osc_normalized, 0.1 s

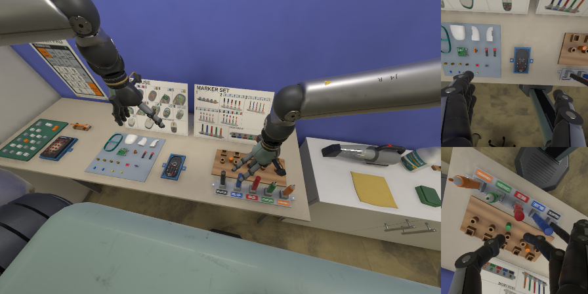R 426 -77 196, 1 0 -100, -56 83 -1, 29, tips 0 -24 145, 23 98 133, 0 22 147, -23 102 129. L 447 378 329, 0 0 -100, 0 -100 0, 126, tips 0 76 145, 23 -74 147, 0 -74 147, -23 -74 147. Base. Camera 126 17 708, 57 12 -81, 21 -98 0

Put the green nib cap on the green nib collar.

[0.021, 0.002, 0.000, 0.000, 0.001, 0.208, 0.53, 0.000, 0.000, 0.000, 0.000, 0.000, 0.000, 0.000, 0.000, 0.000, 0.000, 0.000, 0.000, 0.000, 0.000, 0.000, 0.000, 0.000, 0.000, -1.00, 0.000, 0.000, 0.000, 0.000, 0.000, 0.000, 0.000, 0.000, 0.000, 0.000, 0.000, 0.000, 0.000, 0.000, 0.000]
